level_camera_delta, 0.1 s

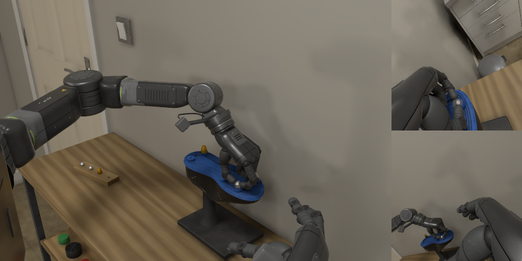R 82 428 560, -44 22 87, 84 -25 48, 96, tips 15 -12 123, 21 106 124, 4 106 125, -13 107 122, -28 104 102. L 68 579 912, -1 100 1, -75 -1 67, 4, tips 18 -33 106, 18 -60 107, 6 -45 63, -10 -42 56, -22 -42 51. Base. Camera 785, -2 43 90, 100 6 0

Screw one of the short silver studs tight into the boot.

R500501500500500500500 L501502499499551500496t500496498i501504498m500500500r500500500l500500500 B500500500
